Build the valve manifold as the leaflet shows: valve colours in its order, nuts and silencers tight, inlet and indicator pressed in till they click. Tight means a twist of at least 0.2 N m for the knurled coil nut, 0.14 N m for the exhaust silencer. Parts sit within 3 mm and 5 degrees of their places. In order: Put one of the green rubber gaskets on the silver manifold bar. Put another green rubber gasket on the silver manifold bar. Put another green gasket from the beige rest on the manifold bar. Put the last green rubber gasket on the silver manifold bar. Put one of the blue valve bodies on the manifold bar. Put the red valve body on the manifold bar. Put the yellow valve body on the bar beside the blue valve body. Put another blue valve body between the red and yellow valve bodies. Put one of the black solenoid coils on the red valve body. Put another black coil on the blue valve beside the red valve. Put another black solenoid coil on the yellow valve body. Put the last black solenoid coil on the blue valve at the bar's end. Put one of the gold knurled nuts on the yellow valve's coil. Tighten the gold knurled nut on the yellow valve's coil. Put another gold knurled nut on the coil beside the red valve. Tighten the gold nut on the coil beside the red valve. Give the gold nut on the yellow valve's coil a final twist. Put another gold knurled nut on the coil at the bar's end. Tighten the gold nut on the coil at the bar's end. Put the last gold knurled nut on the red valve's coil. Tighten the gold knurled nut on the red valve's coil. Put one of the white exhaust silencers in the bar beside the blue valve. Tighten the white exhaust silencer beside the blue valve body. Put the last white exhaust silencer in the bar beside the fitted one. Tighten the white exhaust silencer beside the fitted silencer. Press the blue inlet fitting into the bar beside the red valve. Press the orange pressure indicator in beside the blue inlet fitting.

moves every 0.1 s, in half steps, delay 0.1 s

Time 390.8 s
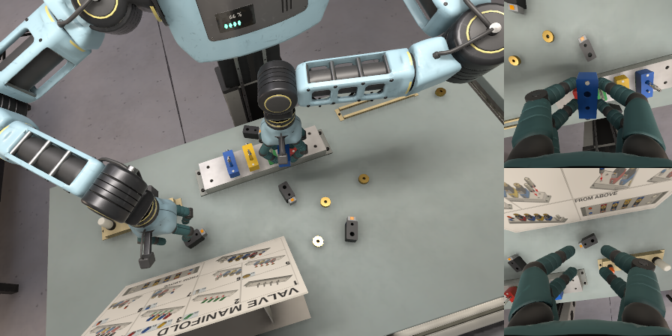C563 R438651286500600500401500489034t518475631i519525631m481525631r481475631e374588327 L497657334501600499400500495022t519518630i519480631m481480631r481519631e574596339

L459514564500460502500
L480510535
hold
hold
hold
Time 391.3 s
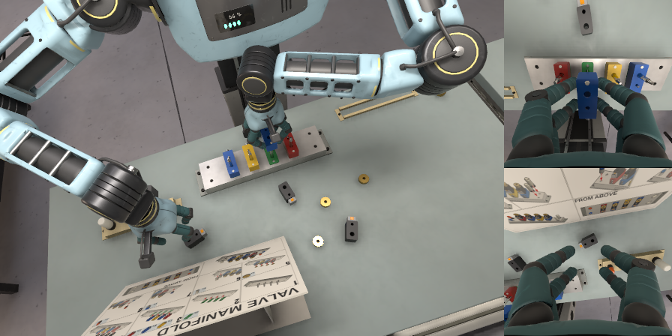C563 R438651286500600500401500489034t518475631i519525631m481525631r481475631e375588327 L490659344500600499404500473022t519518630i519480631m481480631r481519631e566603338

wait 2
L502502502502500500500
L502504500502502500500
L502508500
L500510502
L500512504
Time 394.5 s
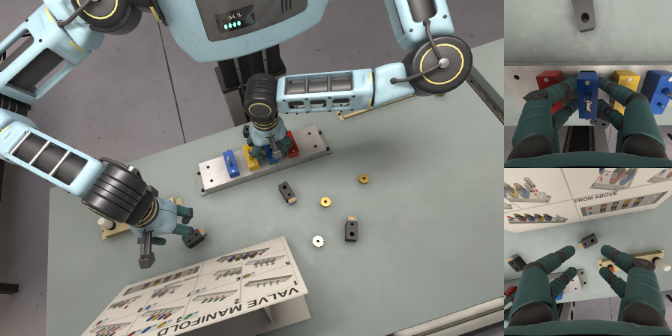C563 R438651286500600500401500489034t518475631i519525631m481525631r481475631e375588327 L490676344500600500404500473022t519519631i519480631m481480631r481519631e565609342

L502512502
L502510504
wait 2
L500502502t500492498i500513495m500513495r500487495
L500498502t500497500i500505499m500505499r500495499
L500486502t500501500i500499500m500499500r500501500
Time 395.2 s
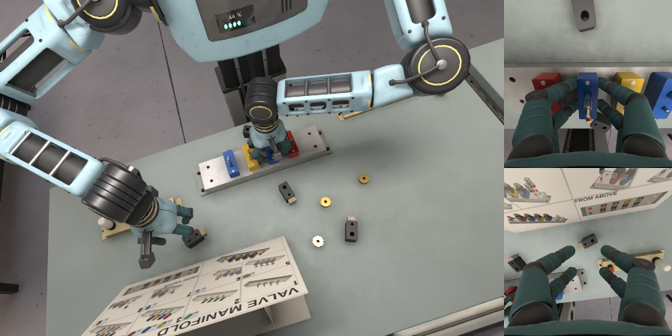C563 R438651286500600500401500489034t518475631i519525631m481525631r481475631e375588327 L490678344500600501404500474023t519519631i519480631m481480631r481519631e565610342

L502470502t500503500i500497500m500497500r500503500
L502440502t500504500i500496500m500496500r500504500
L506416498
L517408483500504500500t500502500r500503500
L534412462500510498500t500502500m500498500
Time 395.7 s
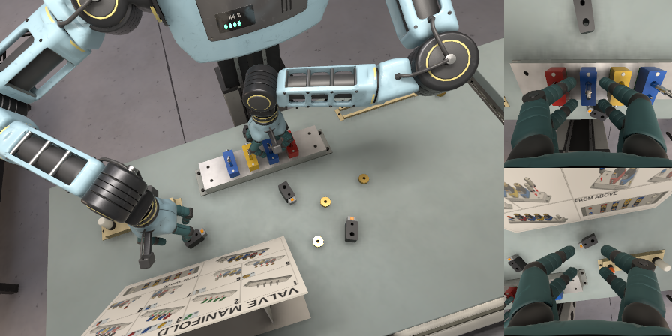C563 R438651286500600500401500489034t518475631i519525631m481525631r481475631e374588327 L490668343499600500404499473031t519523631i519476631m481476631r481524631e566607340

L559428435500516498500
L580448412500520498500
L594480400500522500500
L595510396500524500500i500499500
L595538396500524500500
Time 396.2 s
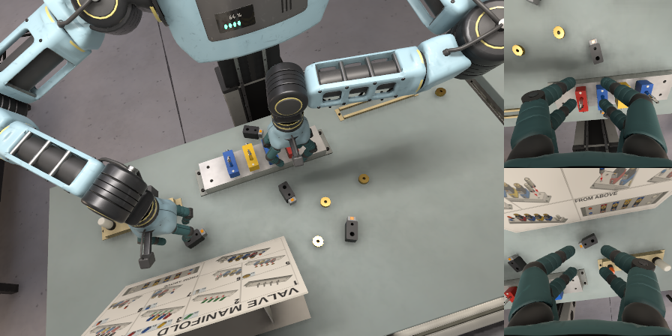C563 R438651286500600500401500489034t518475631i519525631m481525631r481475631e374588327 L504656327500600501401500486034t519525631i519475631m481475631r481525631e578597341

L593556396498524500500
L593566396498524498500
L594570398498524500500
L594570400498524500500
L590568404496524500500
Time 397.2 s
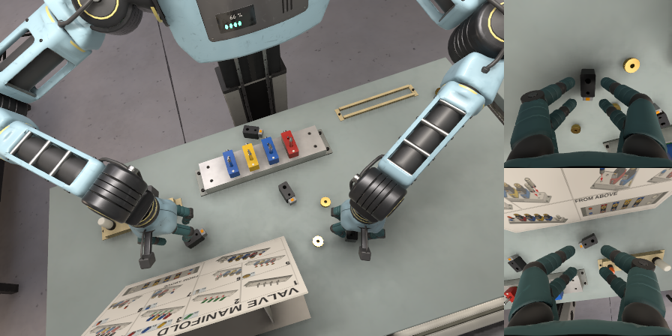C563 R439651286500600500401500489034t518475631i519525631m481525631r481475631e374588327 L536679290500600501401500515034t519525631i519474631m481475631r481525631e583598345

hold
hold
L500506504498500500500t500505500i500496500m500495500r500505500
L498512504
L498522504498498500500
L498526504i500498500
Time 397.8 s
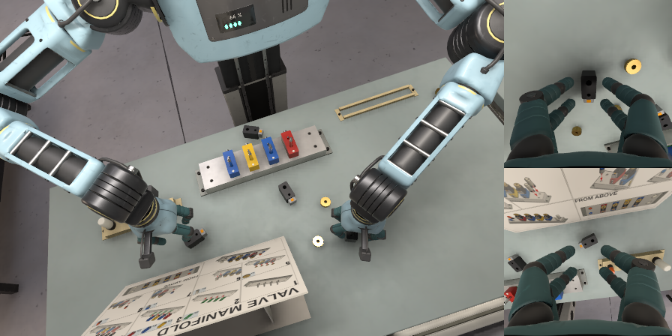C563 R438651286500600500401500489034t518475631i519525631m481525631r481475631e374588327 L536680290500600500401500516040t519529631i519472631m481472631r481528631e583598345

L500530504
L502530502
L502524502
L502518502
hold
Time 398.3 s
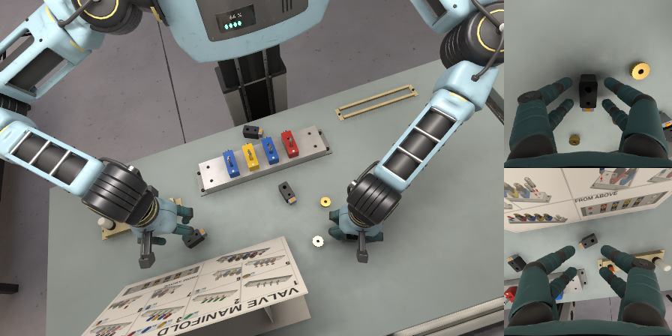C563 R438651286500600500401500489034t518475631i519525631m481525631r481475631e374588327 L536686290500600500401500515043t519530631i519470631m481470631r481530631e581601345

hold
hold
hold
Lt500488500i500512500m500512500r500488500
hold
Lt500488500i500512500m500512500r500488500
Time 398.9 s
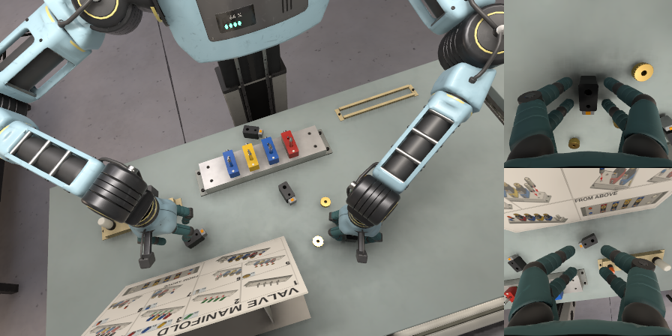C563 R438651286500600500401500489034t518475631i519525631m481525631r481475631e374588327 L536687290500600499401500515039t519527631i519472631m481472631r481528631e581601345

Lt500497499i500504499m500504499r500496499
Lt500493497i500511496m500510496r500489496
Lt500488495i500519492m500518493r500481492
Lt500486494i500522490m500521491r500478490
L500498502r500479491
L500494504
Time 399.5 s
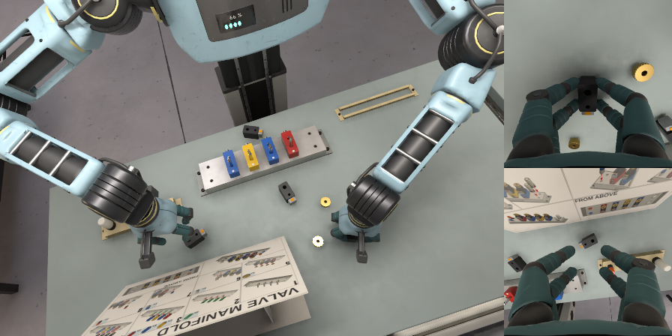C563 R439651286500600500401500489034t518475631i519525631m481525631r481475631e374588327 L536687290500600499401500515020t519518630i519481631m481481630r481518630e581601345

L502484504
L511462516500496500500
L523432531500488500500
L540404550500478500500
L555384568500470500500
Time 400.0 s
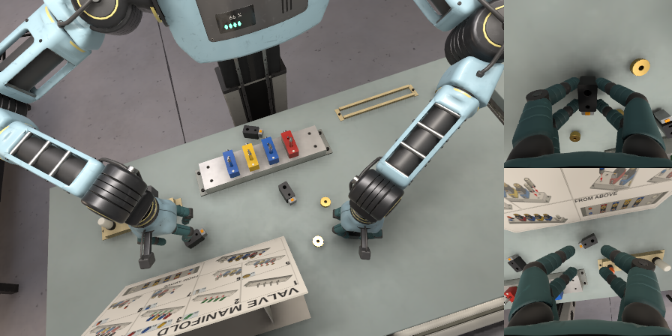C563 R438651285500600500401500489034t518475631i519525631m481525631r481475631e374588327 L537682292500600499401500513020t519517630i519481630m481482630r481518630e585599347

L563376577502466500500
L566374583502464500500
L559388575502468500500
L547410560502474500500
L532440541504482500500
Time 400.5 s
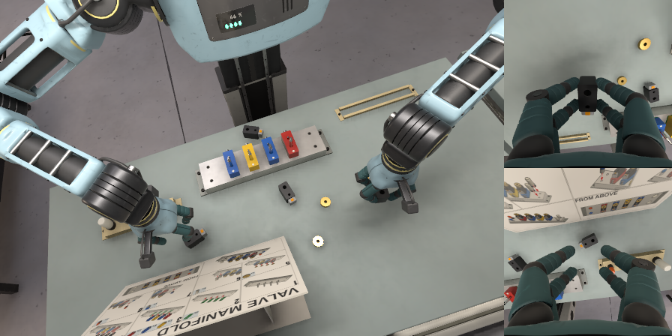C563 R439651286500600500401500489034t518475631i519525631m481525631r481475631e374588327 L550657307500600498401500490020t519517630i519481630m481482630r481518630e602587362

hold
hold
L500496504
hold
hold
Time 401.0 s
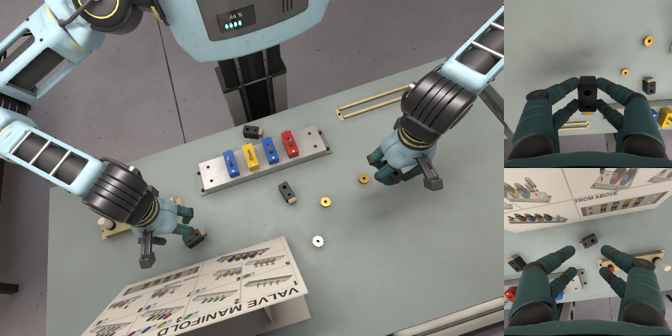C563 R439651286500600500401500489034t518475631i519525631m481525631r481475631e374588327 L554650312500600500402500482020t519517630i519481630m481482630r481518630e606584367

B498498500
B491491500
B482482500
B472472500
B464464500
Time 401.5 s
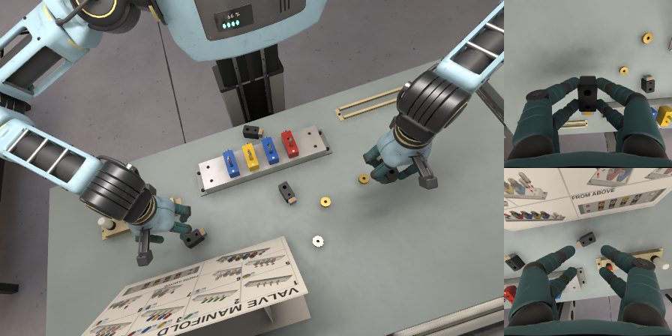C563 R436651287499600500401499489034t518475631i519525631m481525631r481475631e370588330 L551650313500600500402500482020t519517630i519481630m481482630r481518630e602584369

B458458500
B455455500
B454453500
B455454500
B458458500
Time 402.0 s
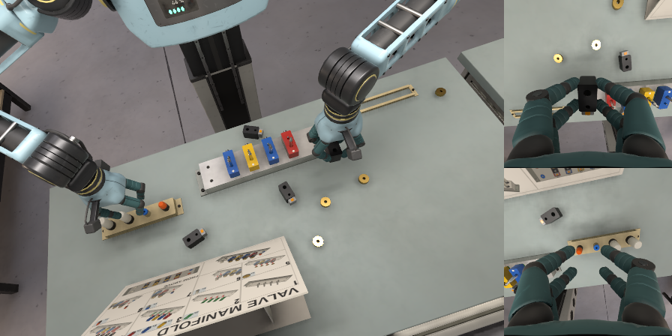C563 R408651302500600500401500489034t518475631i519525631m481525631r481475631e344588344 L523649328500600500402500482020t519517630i519481630m481482630r481518630e575584383

B463463500
B470470500
B479479500
B489489500
hold
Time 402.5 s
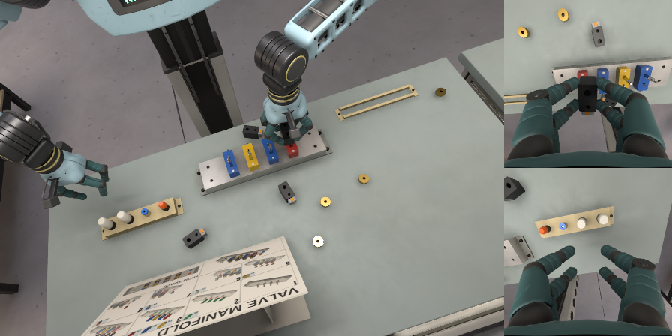C563 R385651314501600499401500489034t518475631i519525631m481525631r481475631e322588355 L500649340501600500402501482020t519517630i519481630m481482630r481518630e553584395

hold
hold
hold
hold
L501512524500494500500
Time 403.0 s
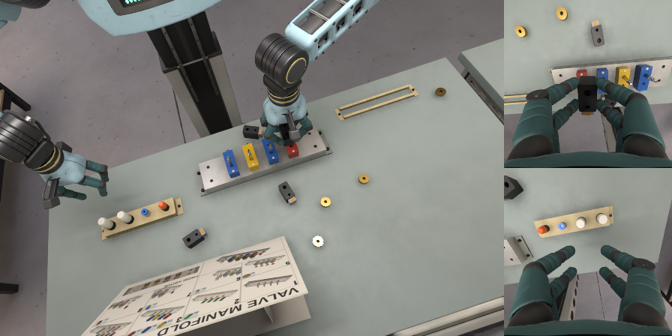C563 R386651314500600500401500488034t518475631i519525631m481525631r481475631e321588356 L501650340500600500402500482020t519517630i519481630m481482630r481518630e552584396

L510532540500488500500t500488496i500522491m500521491
L516546549500484500500
L516546547500486500500
L509532534500490500500
hold
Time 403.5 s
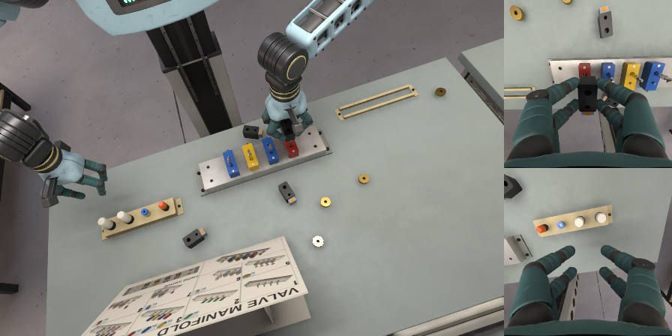C563 R385651314500600500401500489034t518475631i519525631m481525631r481475631e321588356 L502656347500600500403500475020t519518630i519481630m481482630r481518630e554586401

hold
hold
L500498502
hold
L502502502498500500500
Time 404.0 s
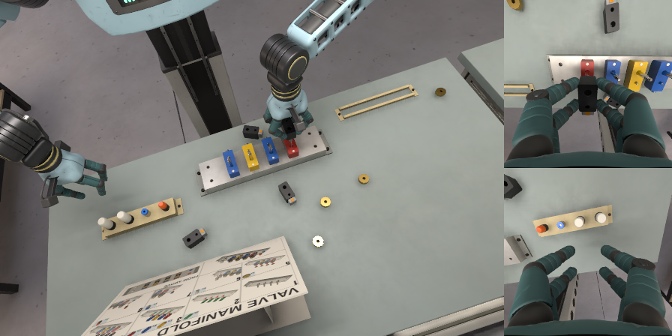C563 R385651314500600500401500489034t518475631i519525631m481525631r481475631e321588356 L502658349500600500404500473020t519518630i519481630m481482630r481518630e555587402

L502506500
L502510498498500500500
L502512498
L502512500
L500514502
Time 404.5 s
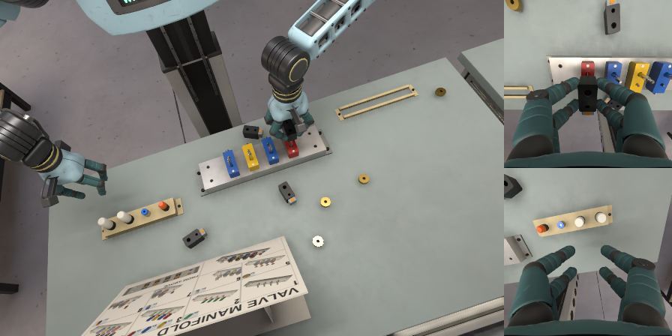C563 R385651314500600500401500489034t518475631i519525631m481525631r481475631e321588356 L503660348500600499404500473020t519518630i519481630m481482630r481518630e554587403

L500514502
L500514504
L500512502
L500512502
L500512502
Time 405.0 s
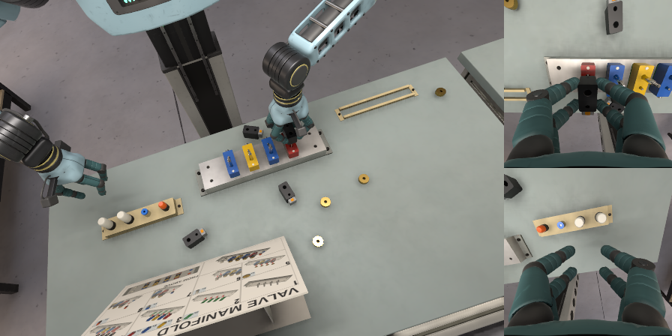C563 R385651314500600500401500489034t518475631i519525631m481525631r481475631e321588356 L503663348500600499404500473020t519518630i519481630m481482630r481518630e554588402

L500512502
L500514502
L500514502
L500514502
L500512502498500500500
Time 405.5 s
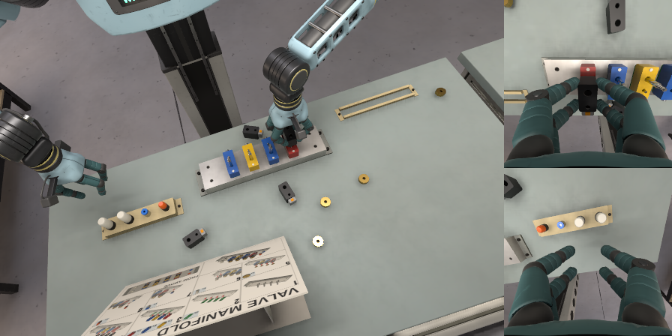C563 R385651314500600500401500489034t518475631i519525631m481525631r481475631e321588356 L503666348500600499404500473020t519518630i519481630m481482630r481518630e554590402

L500512502
L500512502
L500514502
L500514500
L500514500
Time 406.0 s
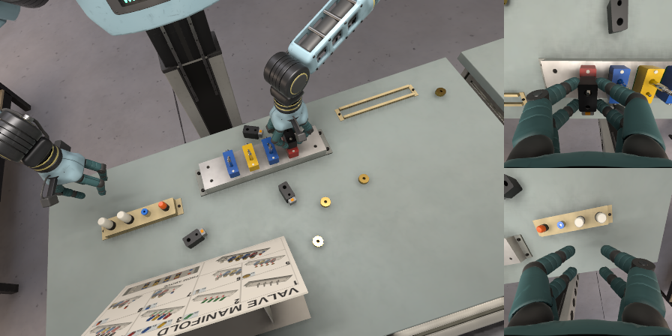C563 R385651314500600500401500489034t518475631i519525631m481525631r481475631e321588356 L503669348500600498404500473020t519518630i519481630m481482630r481518630e553591402

L500510502
hold
L500502502
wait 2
Lt500494498i500511496m500511496r500489496
L500498502t500501500i500499500m500500501r500499500
L500486502t500502500i500498500m500498500r500502500
L500470500500496500500t500504500i500496500m500496500r500504500
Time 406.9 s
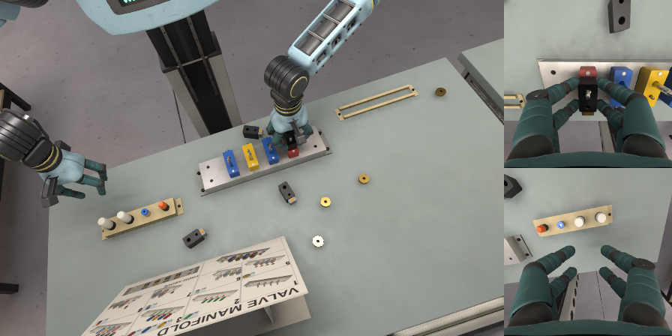C563 R385651314500600500401500489034t518475631i519525631m481525631r481475631e321588356 L503671348500600498404500473022t519519630i519481631m481481630r481519631e553592402

L500448494500480500500
L497434488500456500500
L495434478500426500500t500501500r500502500
L495444468500400500500t500501500i500499500m500499500e493488474
L494458462500382502500t500502500m500499500e489496470
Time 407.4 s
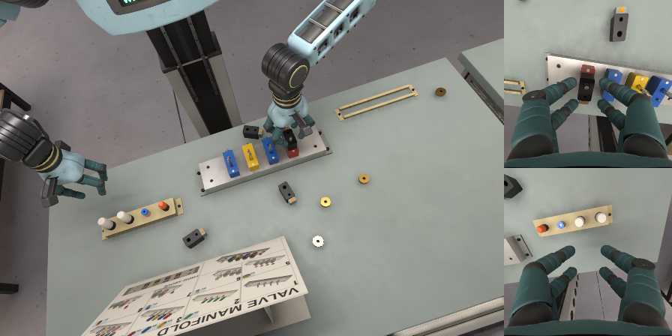C563 R385651314500600500401500489034t518475631i519525631m481525631r481475631e321588356 L502661346501600498412500453029t519523630i519477631m481477631r481523631e554589401

L494470458500374502500e484498465
L494490460500372502500m500499500r500501500
L494512462500372500500t500500501
L494530464500374500500
L494540464500374502500i500499500
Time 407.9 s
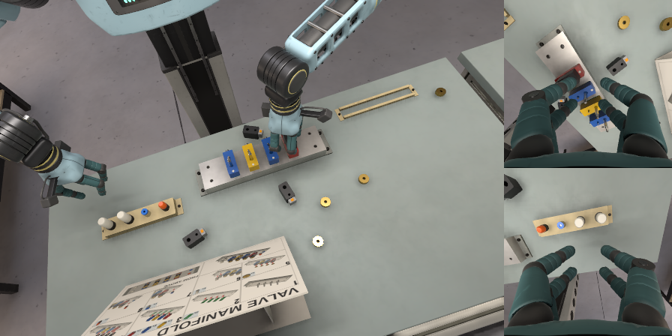C563 R385651314500600500401500488034t518475631i519525631m481525631r481475631e321588356 L501656337501600500483500402032t519525631i519476631m481476631r481524631e551589395

L494544464498374502500
L494546464498372500500
L494546466498372500500
L494546464498372500500
L494544464498372500500e469528475
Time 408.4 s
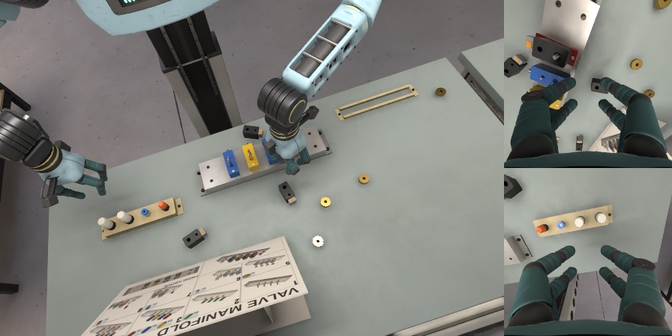C563 R385651314500600500401500489034t518475631i519525631m481525631r481475631e321588356 L500665329500600501569500428032t519524631i519475631m481476631r481524631e545597389

L494546464498374500500
L494544464498374500500
L496542466498380500500
L497536472498398500500
L499526480496424500500
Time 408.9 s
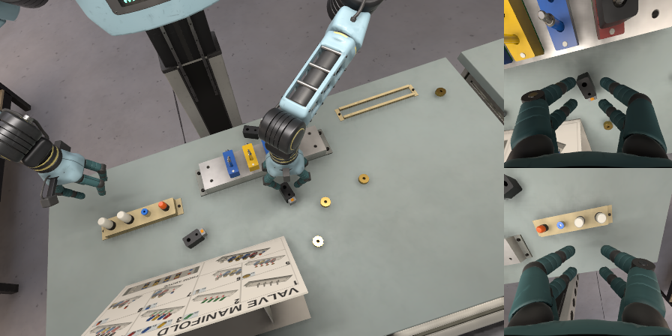C563 R385651314500600500401500489034t518475631i519525631m481525631r481475631e321588356 L499675321500600501599500513032t519524631i519475631m481476631r481524631e538603385

L500516490498456500500
L500506498498480500500
hold
hold
hold
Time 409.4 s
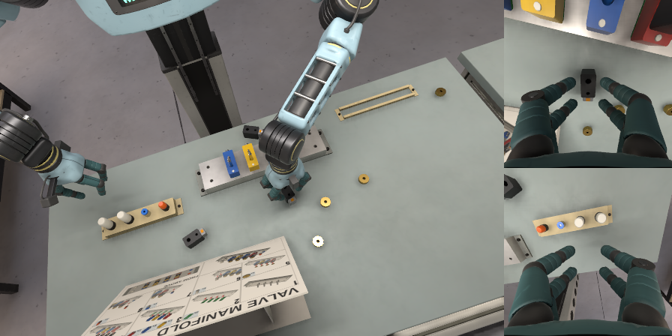C563 R385651314500600500401500489034t518475631i519525631m481525631r481475631e321588356 L498679318500600500589500546032t519524631i519475631m481476631r481524631e535606383

L500504504t500506500i500495501m500494501r500506501
L498512504
L498520506i500495500m500495500r500505500
L500526504498500500500
L502528504
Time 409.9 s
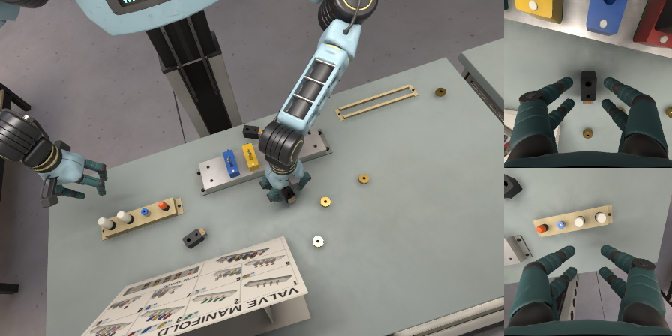C563 R385651314500600500401500489034t518475631i519525631m481525631r481475631e321588356 L498681319500600500589500546043t519530631i519471631m481471631r481530631e535607383

L502530502
L500524502
L500518502
hold
hold
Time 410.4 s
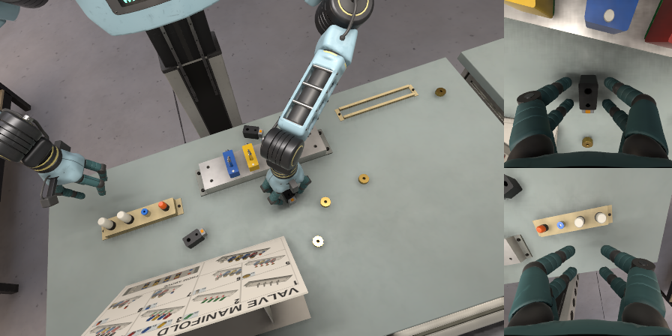C563 R385651314500600500401500489034t518475631i519525631m481525631r481475631e321588356 L498687319500600499589500546044t519530631i519470631m481470631r481530631e533609384

hold
Lt500494500i500506500m500506500r500494500
Lt500487500i500512500m500512500r500488500
Lt500487500i500512500m500512500r500488500
Lt500494500i500510500m500510500r500490500
Lt500500499i500502500m500505500r500495500
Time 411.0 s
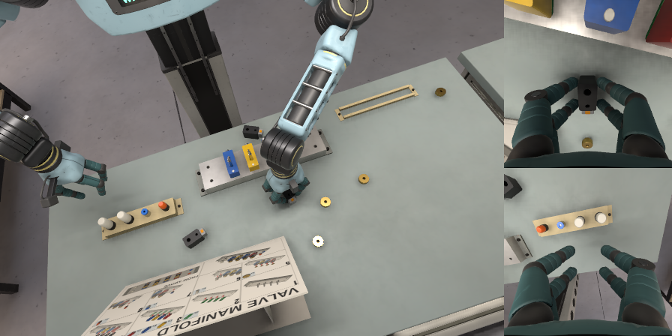C563 R385651314500600500401500489034t518475631i519525631m481525631r481475631e321588356 L498687319500600499589500546023t519519632i519479631m481480631r481520631e533609384

Lt500495498i500505498m500504498r500496498
Lt500489496i500513495m500512495r500487495
Lt500484494i500521491m500521491r500479491
L500498502t500484493i500523490m500523490r500478490
L500490502500502500500t500485494
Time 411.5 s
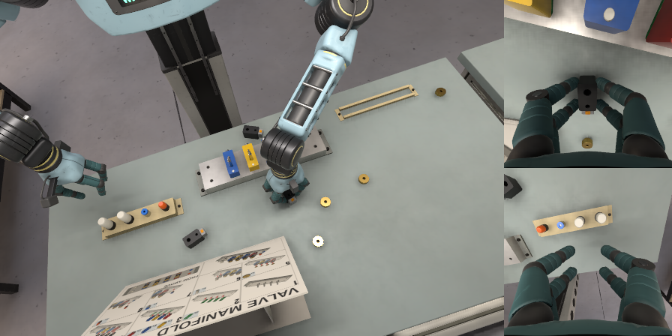C563 R385651314500600500401500489034t518475631i519525631m481525631r481475631e321588356 L498687319500600499589500546020t519517630i519481631m481481631r481518631e533609384

L500480504500508500500r500479491
L498462506500530498500
L496446510500558498500
L497436514500588500500
L497434518500608500500
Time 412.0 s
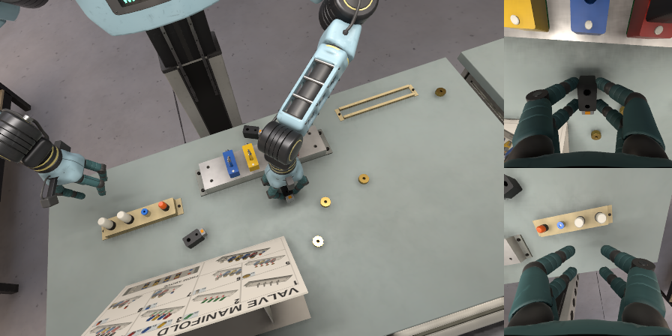C563 R385651314500600500401500489034t518475631i519525631m481525631r481475631e321588356 L498680319501600499596500527020t519517630i519481631m481481631r481518630e535607384

L495434520502622500500
L495434520502626498500
L495434518502628498500
L493434518502628500500
L495434518502628500500e518458499
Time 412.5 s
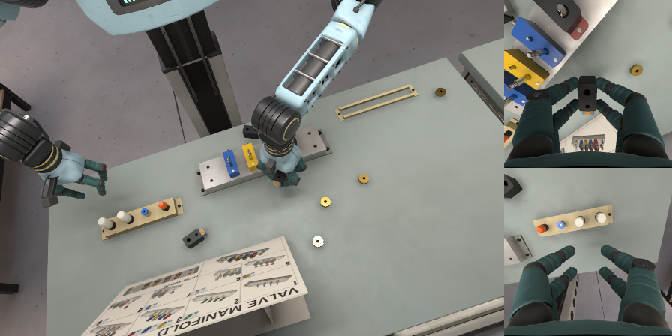C563 R385651314500600500401500489034t518475631i519525631m481525631r481475631e321588356 L497667323500600499581499442020t519517630i519481631m481481631r481518630e540599385

L493436520502626500500e516458499
L493444526502626500500e516460501
L489454533500626500500
L486474543500628500500
L484490551500628498500
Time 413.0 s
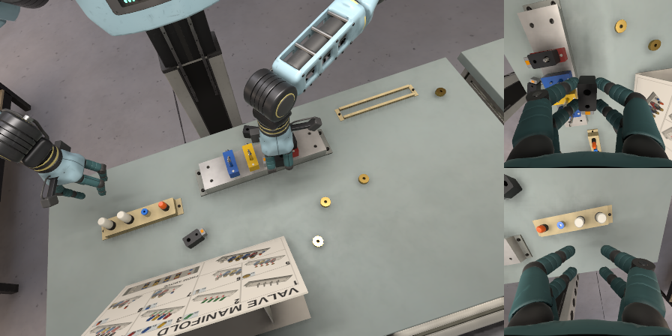C563 R385651314500600500401500489034t518475631i519525631m481525631r481475631e321588356 L495655328500600500501500400020t519517630i519481631m481481631r481518630e544591385

L481504559502626498500
L481510563502626498500
L481512563502622500500
L481514559502616500500
L484514547500590500500
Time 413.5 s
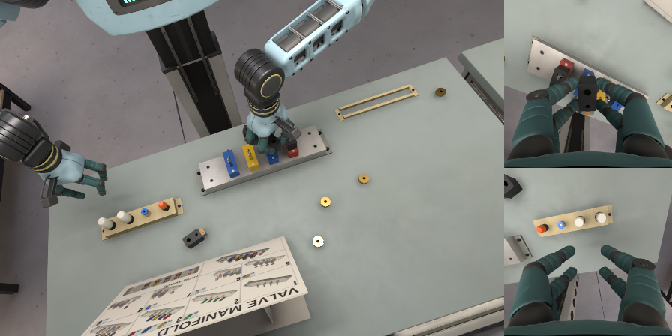C563 R385651314500600500401500489034t518475631i519525631m481525631r481475631e321588356 L491656340501600500420500439020t519517630i519481631m481481631r481518630e548589389

L489514533500562500500
L495510518500534502500
Lt500486496i500524490
hold
hold
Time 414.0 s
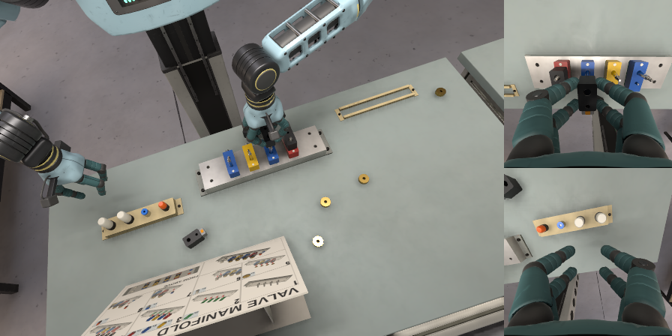C563 R385651314500600500401500489034t518475631i519525631m481525631r481475631e321588356 L489659345500600499404500473020t519517631i519481631m481481631r481518630e549590391

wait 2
L502500502500500498500
L502504500
L502508500500502498500
L500510500
L500512502
